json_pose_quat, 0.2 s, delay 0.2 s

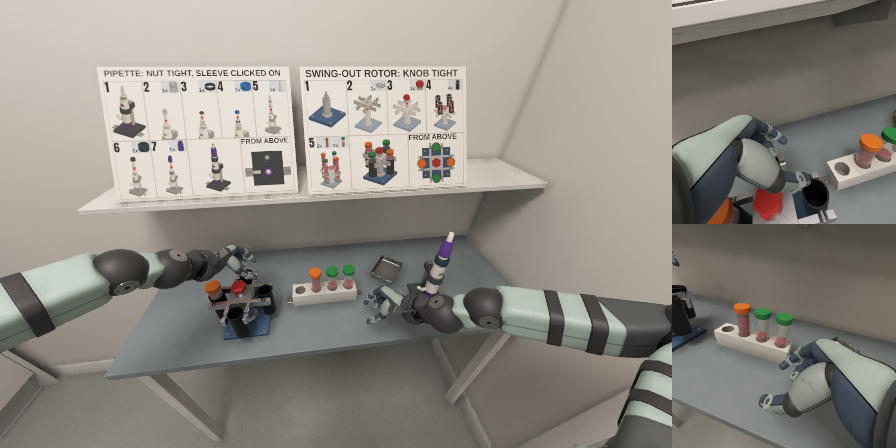R 461 -174 92, 11 64 -76, 98 -18 -1, 27, tips 12 12 105, 13 66 105, 5 36 62, -8 34 55. L 587 108 183, 5 -62 -79, -100 -8 0, 31, tips 13 -9 105, 12 -70 105, 5 -37 61, -8 -34 54. Base. Head -12 35. Camera 140 -19 612, 80 -17 -58, -21 -98 0
{"right": {"position": [0.461, -0.174, 0.092], "rotation": [0.225, -0.723, -0.600, -0.260], "gripper": 0.027, "thumb": [0.012, 0.012, 0.105], "index": [0.013, 0.066, 0.105], "middle": [0.005, 0.036, 0.062], "ring": [-0.008, 0.034, 0.055]}, "left": {"position": [0.587, 0.108, 0.183], "rotation": [0.221, 0.695, -0.640, 0.242], "gripper": 0.031, "thumb": [0.013, -0.009, 0.105], "index": [0.012, -0.070, 0.105], "middle": [0.005, -0.037, 0.061], "ring": [-0.008, -0.034, 0.054]}, "base": [0.000, 0.000, 0.000], "head": [-0.209, 0.612]}

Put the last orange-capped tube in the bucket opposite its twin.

{"right": {"position": [0.461, -0.175, 0.092], "rotation": [0.225, -0.722, -0.600, -0.260], "thumb": [0.012, 0.011, 0.105]}, "left": {"position": [0.594, 0.014, 0.172], "rotation": [0.213, 0.695, -0.643, 0.240], "gripper": 0.032, "index": [0.012, -0.069, 0.105], "middle": [0.005, -0.037, 0.062], "ring": [-0.008, -0.034, 0.055]}, "head": [-0.211, 0.614]}
